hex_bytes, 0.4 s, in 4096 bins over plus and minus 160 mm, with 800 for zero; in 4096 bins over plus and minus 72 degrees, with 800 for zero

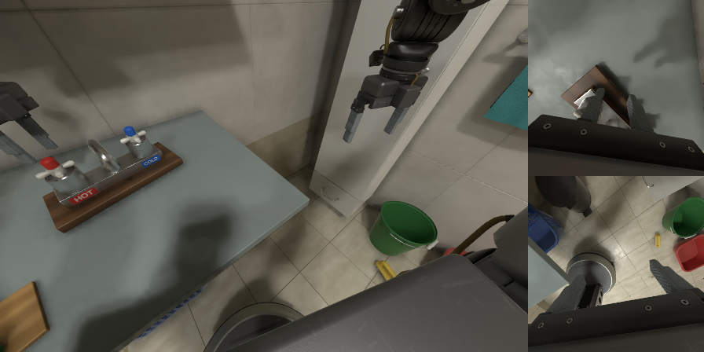R 251 227 366, 0 100 0, 95 0 31, 110. L -484 232 301, 1 100 0, 1 0 100, 40. Base. Head -18 45. Camera 343, 0 72 70, 100 0 0

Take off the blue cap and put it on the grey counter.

80B7F58078008008000008097F07FC800800800A3283B8007E5800800
